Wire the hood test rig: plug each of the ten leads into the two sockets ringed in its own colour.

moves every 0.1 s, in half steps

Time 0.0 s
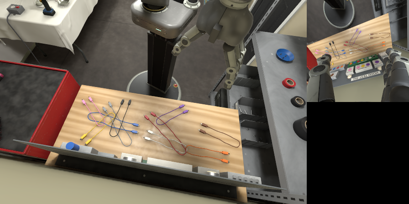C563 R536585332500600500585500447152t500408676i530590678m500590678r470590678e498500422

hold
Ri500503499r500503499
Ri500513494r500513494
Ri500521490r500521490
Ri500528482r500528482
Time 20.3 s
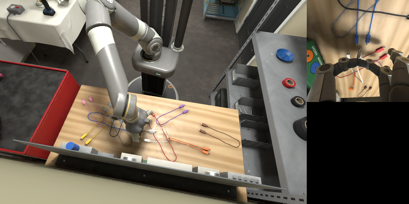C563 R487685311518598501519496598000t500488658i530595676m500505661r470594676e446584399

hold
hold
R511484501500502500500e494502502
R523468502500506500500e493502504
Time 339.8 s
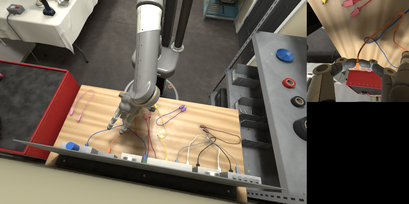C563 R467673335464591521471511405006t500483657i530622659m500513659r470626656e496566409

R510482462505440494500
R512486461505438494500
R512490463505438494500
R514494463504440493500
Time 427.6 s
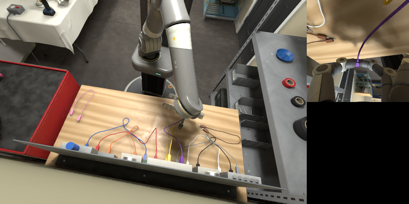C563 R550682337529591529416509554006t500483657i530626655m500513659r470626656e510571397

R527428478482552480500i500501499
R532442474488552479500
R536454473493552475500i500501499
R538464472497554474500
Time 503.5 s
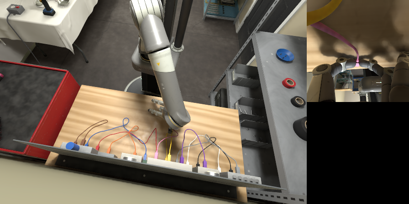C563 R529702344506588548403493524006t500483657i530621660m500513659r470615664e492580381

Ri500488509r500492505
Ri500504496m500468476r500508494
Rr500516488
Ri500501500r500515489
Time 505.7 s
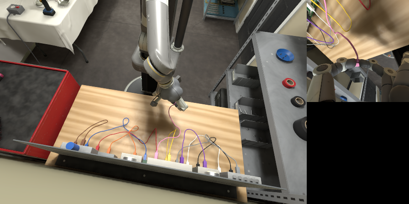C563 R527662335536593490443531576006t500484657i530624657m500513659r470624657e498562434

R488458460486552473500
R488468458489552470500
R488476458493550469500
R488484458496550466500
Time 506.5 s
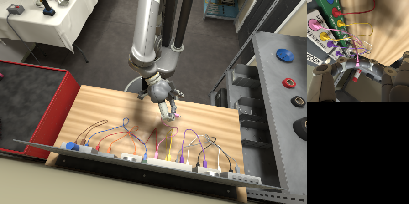C563 R522652316550569447532542585006t500484657i530625657m500513659r470624657e500562441

R488498466505550465500
R487500470506548465500
R486500473506548465500
R486498473506548465500
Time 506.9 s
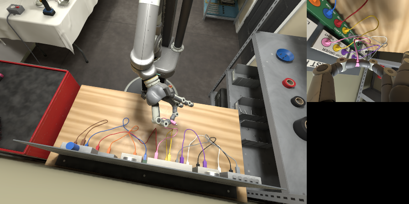C563 R519651308544559432571524566006t500484657i530625657m500513659r470624657e500562440

R486498475508548464500
R485498477510548464500
R482498480510548464500
R480496483511548466500
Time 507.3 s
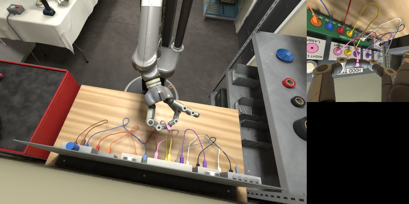C563 R515651303532554422593496536006t500484657i530625657m500513659r470624657e500562440

R480498483511548466500
R480498483509548466500
R479498485511548466500
R476496488511548466500
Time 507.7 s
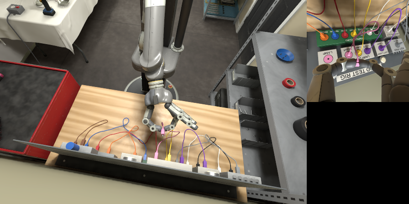C563 R510651299516554417595468498006t500484657i530625657m500513659r470624657e500562440

R472496489511550468500
R466496491514552475500
R461496495515552485500e491500490
R460494497518540497500e489500484
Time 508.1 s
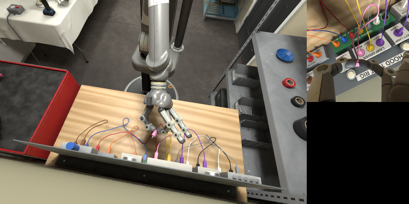C563 R503651297495561421578453459006t500484657i530625657m500513659r470624657e499562439

R462494498521524508500
R465500502524512512500
R471502500524498512500
R472502498524488512500
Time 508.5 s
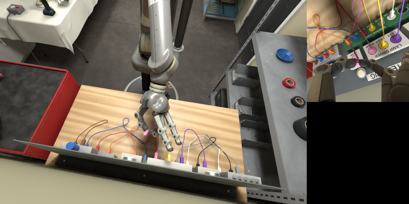C563 R495651297483573433576467444006t500484657i530625657m500513659r470624657e497562434

R472504496524482510500
R472510491522476510500
R471516486520470511500
R468518482520466511500
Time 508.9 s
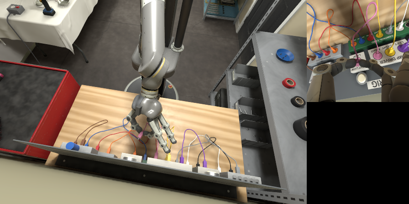C563 R489653296488582444587482455006t500484657i530625657m500513659r470624657e496562427

R465528473518460511500
R464540462516454512500
R476536467510460512500
R494520481505472509500
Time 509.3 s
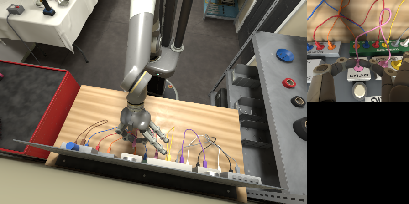C563 R482661289497588452598494482006t500484657i530625657m500513659r470624657e492564415

R505504494502484506500
hold
R499502498498500501500
R500500500
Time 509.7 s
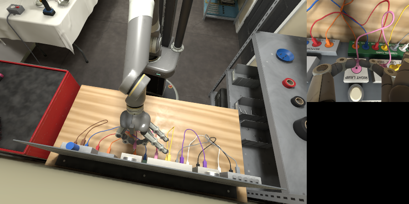C563 R483661288498588452599497489006t500484657i530625657m500513659r470624657e491565413

hold
hold
hold
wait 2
R498498492502500499500
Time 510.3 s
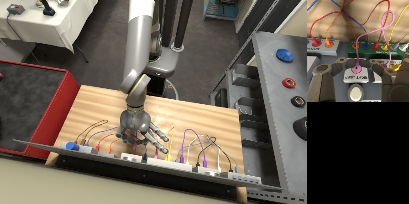C563 R483661288498588452599497489006t500484657i530625657m500513659r470624657e491565413

R496498487
R497500482502500499500
R497500484
R499500488
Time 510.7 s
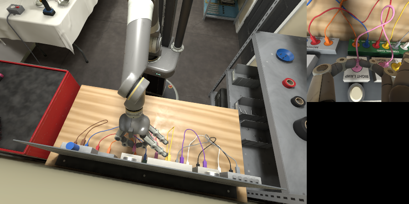C563 R482661285498588453599496489006t500484657i530625657m500513659r470624657e490566410

R499500488
R497500488
R497502488
R497500488
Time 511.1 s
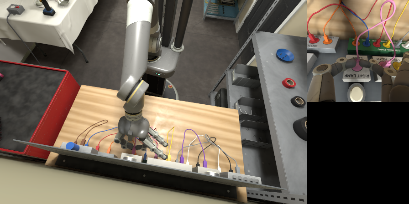C563 R482661283498588453599496489006t500484657i530625657m500513659r470624657e490566408

R498502486
R497502484
R496502480
R496504478i500499501r500505494
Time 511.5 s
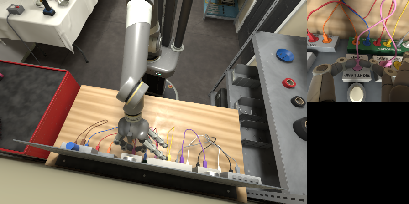C563 R482661281498588453599496490006t500484657i530625657m500513659r470625657e490567406

R496504478r500506494
hold
R496502480i500500499r500506494
R499500488i500501499r500502498
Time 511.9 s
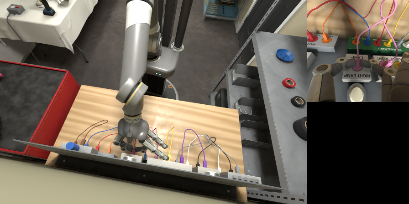C563 R482662281498588453599496490006t500484656i530623658m500513659r470630652e489567406

R498500494i500501500
R498498501
R500498506
R500498506
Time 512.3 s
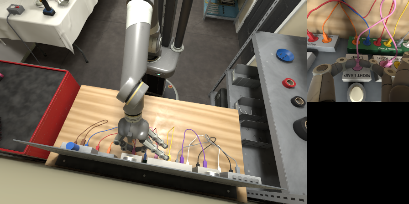C563 R482661281498588452599497489006t500484657i530624657m500513659r470631651e490566407

Rr500496504
Ri500501499
hold
Rt500516490i500501499m500474483
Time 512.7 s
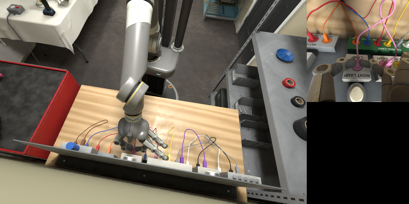C563 R482661281498588453599496489006t500484657i530623658m500513659r470628654e490566407

Rt500506497m500490495r500500499
Rt500499500i500501500m500500501r500501499
Rt500498500m500502500r500501499
Rt500497499m500503499
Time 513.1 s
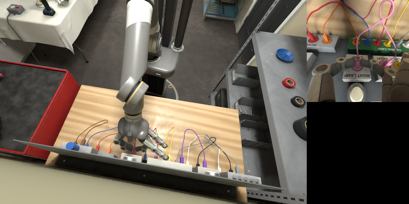C563 R482661282498588453599496489010t500482658i530623658m500515661r470629653e490566407

Rt500496499m500503499
Rt500494500i500501499m500505499r500498502
Rt500497501r500497503
Ri500501499m500503500r500497503
